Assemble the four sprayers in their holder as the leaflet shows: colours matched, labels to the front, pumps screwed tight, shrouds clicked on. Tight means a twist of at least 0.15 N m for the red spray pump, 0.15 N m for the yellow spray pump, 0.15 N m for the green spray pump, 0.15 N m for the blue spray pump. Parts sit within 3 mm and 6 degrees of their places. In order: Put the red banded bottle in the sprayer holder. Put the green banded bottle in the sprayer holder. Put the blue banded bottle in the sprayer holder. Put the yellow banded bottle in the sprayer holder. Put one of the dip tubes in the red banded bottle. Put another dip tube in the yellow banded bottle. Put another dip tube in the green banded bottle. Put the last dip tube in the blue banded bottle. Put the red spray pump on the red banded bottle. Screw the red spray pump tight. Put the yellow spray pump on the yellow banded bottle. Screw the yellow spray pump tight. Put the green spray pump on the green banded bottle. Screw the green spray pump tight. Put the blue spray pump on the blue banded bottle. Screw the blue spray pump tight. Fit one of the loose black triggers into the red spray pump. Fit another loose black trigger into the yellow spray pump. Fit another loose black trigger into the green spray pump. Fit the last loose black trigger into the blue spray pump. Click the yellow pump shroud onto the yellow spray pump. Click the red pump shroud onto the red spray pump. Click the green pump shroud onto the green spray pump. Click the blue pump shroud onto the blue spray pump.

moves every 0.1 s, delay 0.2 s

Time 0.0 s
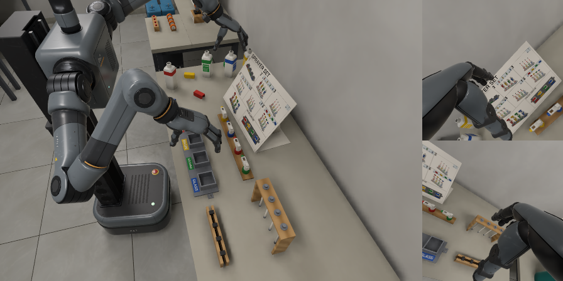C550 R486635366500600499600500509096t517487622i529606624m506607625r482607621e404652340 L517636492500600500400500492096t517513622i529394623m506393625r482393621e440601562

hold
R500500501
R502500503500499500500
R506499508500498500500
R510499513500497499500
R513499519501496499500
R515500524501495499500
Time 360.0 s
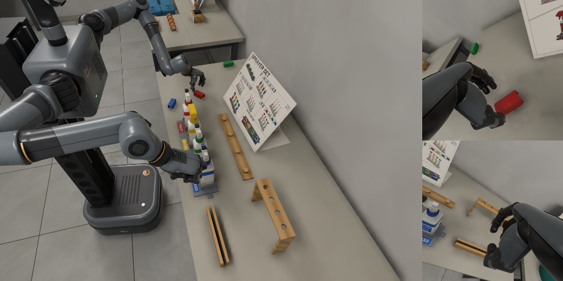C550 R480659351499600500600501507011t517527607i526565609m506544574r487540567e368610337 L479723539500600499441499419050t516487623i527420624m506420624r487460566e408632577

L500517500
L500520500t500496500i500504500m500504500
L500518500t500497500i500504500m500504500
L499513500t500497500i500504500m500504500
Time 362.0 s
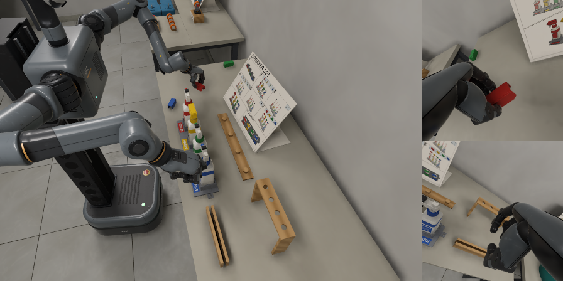C550 R480659351499600500600501507011t517527607i526565609m506544574r487540567e368610337 L480716537500600501432501426020t516471623i525435624m506435624r487460561e407630578

L503470482502529500500
L504477482502531500500r500499498
L504482482502531500500
L504486482503530501500
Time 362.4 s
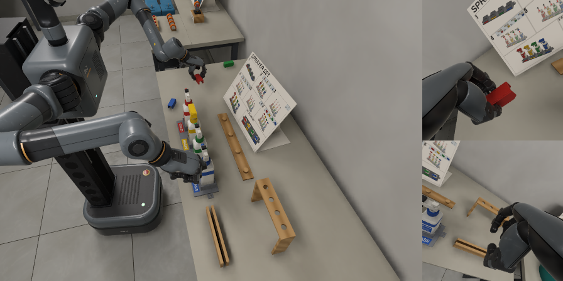C550 R480659351499600500600501507011t517527607i526565609m506544574r487540567e368610337 L481699530502600504408504461020t516471623i525435624m506435624r487460559e400621581

L503489481503530501500r500498499e496490500
L503491481502531501500
L504492482503531501500
L504492482503530501500
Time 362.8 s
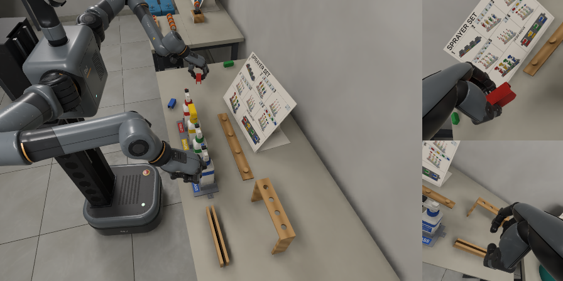C550 R480659351499600500600501507011t517527607i526565609m506544574r487540567e368610337 L483693522504600508400503508020t516471623i525435624m506435624r487458557e396617582

L503492482503530502500
L504492482504530502500
L504492482504531502500
L503492482504531503500
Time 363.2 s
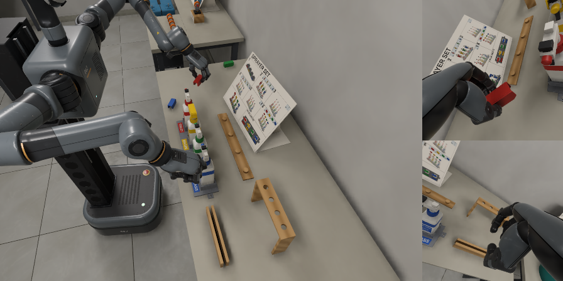C550 R480658351499600500600501507011t517527607i526565609m506544574r487540567e368610337 L484690514506599511415499552020t516471623i525435624m506435624r486457556e398614580

L503491482504530503500e520487486
L503491482504530503500
L502492482504531503500
L500492482505531504500
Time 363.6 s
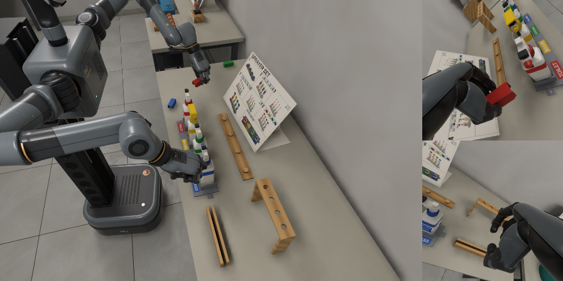C550 R480658351499600500600501507011t517527607i526565609m506544574r487540567e368610337 L486686506508599514447492585020t516471623i525435624m506435624r486457556e405609576

L499492482505530504500
L499492481505530504500
L499492482505530505500e525503479
L498492482505530505500e525502476
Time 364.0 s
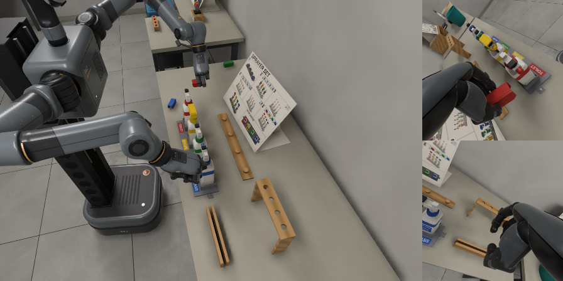C550 R480659351499600500600501507011t517527607i526565609m506544574r487540567e368610337 L486683498511598517492484598020t516471623i525435624m506435624r486457556e415609569

L497492482505530505500e523501475
L494492483505530505500
L492492484506530505500
L489492484506529505500
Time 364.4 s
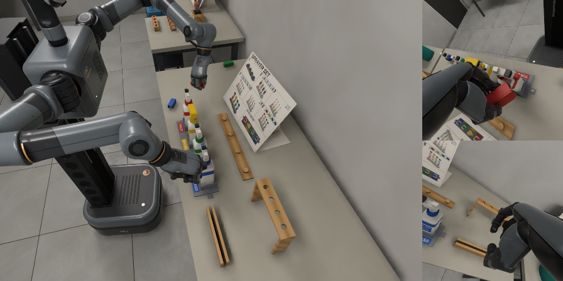C550 R480659351499600500600501507011t517527607i526565609m506544574r487540567e368610337 L485679490512597519538477590020t516471623i525435624m506435624r486457556e426610559

L487492484506529505500
L483492484506529506500e513496474
L479493485506529506500e512495474
L479495486506529506500e510498476
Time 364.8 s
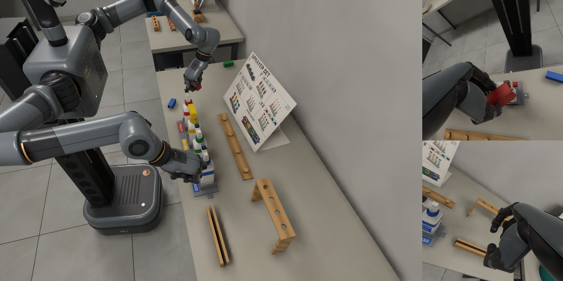C550 R480659351499600500600501507011t517527607i526565609m506544574r487540567e368610337 L480676482514597522575475561020t516471623i525435624m506435624r486457556e434611548

L480499487506526506500e509501478
L487508491505518504500e507503483
L494515495502509502500
L497511498501503501500
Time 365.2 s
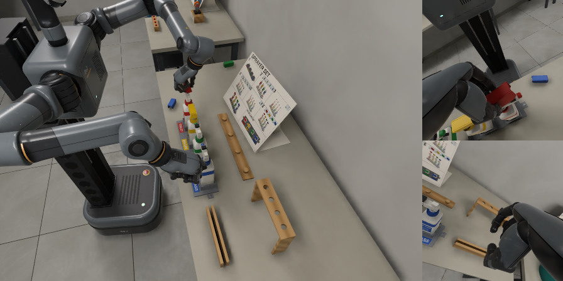C550 R480658351499600500600501507011t517527607i526565609m506544574r487540567e368610337 L471675476515596524595479523020t516471623i525435624m506435624r486457556e438610538

L499504500
hold
hold
hold
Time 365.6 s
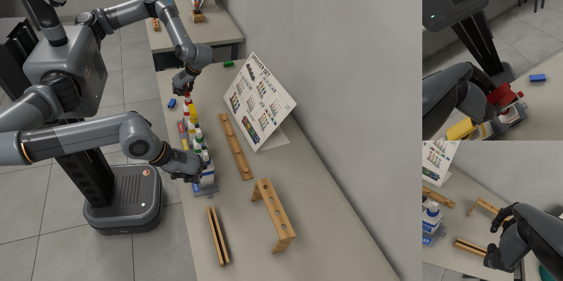C550 R480659351499600500600501507011t517527607i526565609m506544574r487540567e368610337 L470678476515595525596480518020t516471623i525435624m506435624r486457556e440612535

hold
L500502500499500502500
L501504500
L501505500499500501500
L500505500
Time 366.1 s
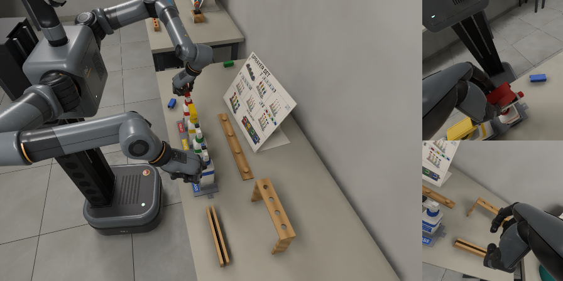C550 R480659351499600500600501507011t517527607i526565609m506544574r487540567e368610337 L470679476514596525597481518020t516471623i525435624m506435624r486457556e440612535

L500504500
L500504500
L501503500
L502503500
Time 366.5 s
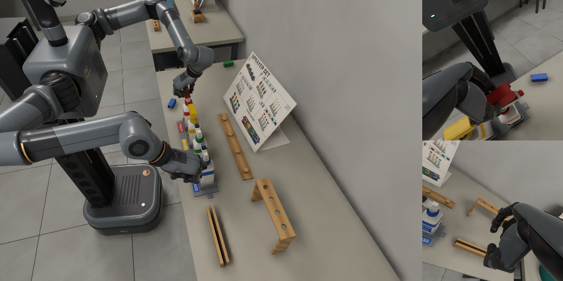C550 R480659351499600500600501507011t517527607i526565609m506544574r487540567e368610337 L470681476513596524597482518020t516471623i525435624m506435624r486457556e440614535

L503502501500500501500
L503502501499500502500
L502502501497499504500
L501503502494497507500
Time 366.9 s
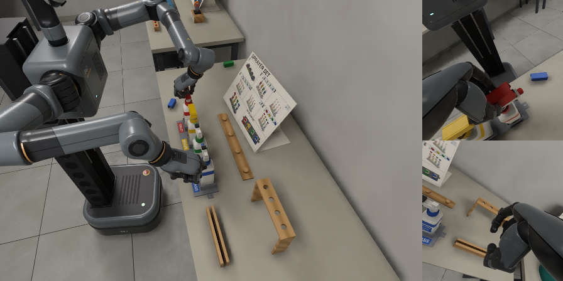C550 R480659351499600500600501507011t517527607i526565609m506544574r487540567e368610337 L471682476513596524597483518020t516471623i525435624m506435624r486457556e441615535

L501504503491497508500
L501505505490497508500
L500505505489498505500
L500505505488499501500e495505516
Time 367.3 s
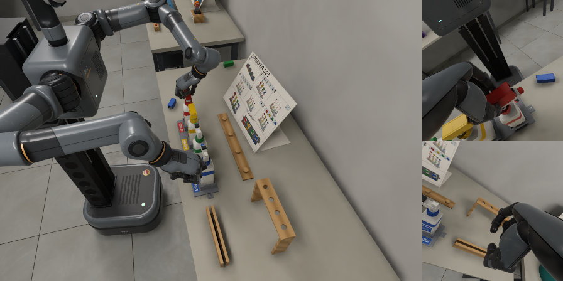C550 R480659351499600500600501507011t517527607i526565609m506544574r487540567e368610337 L472684476503599516597493522020t516471623i525435624m506435624r486457556e441618536

L499505503491499499500
L499504502495500499500
L500504501
L500505500
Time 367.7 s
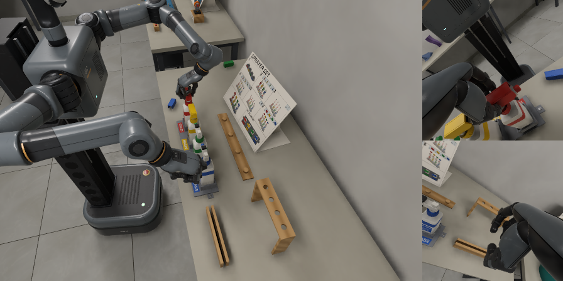C550 R480659351499600500600501507011t517527607i526565609m506544574r487540567e368610337 L472686477499600500597501525020t516471623i525435624m506435624r486457556e439621542

hold
hold
L500502501
L500499500
L500498500
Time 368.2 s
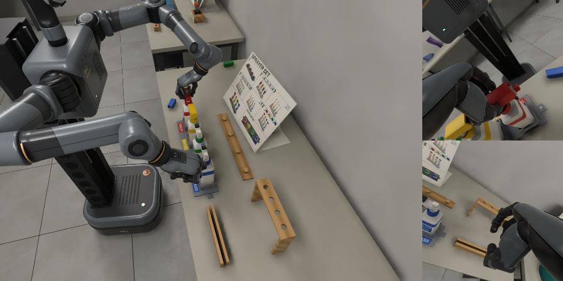C550 R480658351499600500600501507011t517527607i526565609m506544574r487540567e368610337 L471686477500600498597500524020t516471623i525435624m506435624r486457556e438622543

L500496500
hold
hold
hold
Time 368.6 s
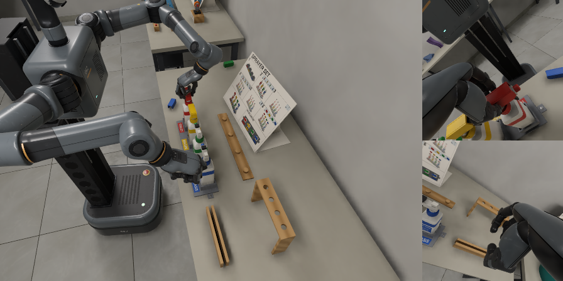C550 R480659351499600500600501507011t517527607i526565609m506544574r487540567e368610337 L472685477500600498597501524020t516471623i525435624m506435624r486457556e438621543

hold
L500501501
L500502501
L500502501
L500502500
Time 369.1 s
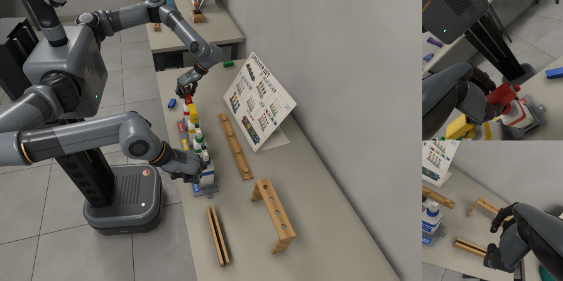C550 R480659351499600500600501507011t517527607i526565609m506544574r487540567e368610337 L472686478500600498597501524020t516471623i525435624m506435624r486457556e438621543

hold
hold
hold
hold
hold
